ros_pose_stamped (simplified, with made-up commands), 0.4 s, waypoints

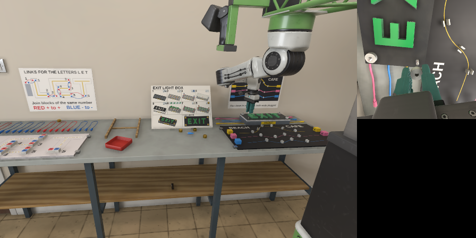R 857 -179 107, 0 -1 -100, -96 -27 0, 20. Base. Camera -379 474 537, 93 -11 -36, -11 -99 2
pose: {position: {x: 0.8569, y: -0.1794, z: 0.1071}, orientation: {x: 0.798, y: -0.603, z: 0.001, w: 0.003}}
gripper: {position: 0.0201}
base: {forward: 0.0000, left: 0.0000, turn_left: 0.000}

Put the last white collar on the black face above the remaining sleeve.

pose: {position: {x: 0.8556, y: -0.1790, z: 0.0813}, orientation: {x: 0.798, y: -0.602, z: 0.001, w: 0.003}}
gripper: {position: 0.0005}
base: {forward: -0.0001, left: 0.0003, turn_left: 0.000}
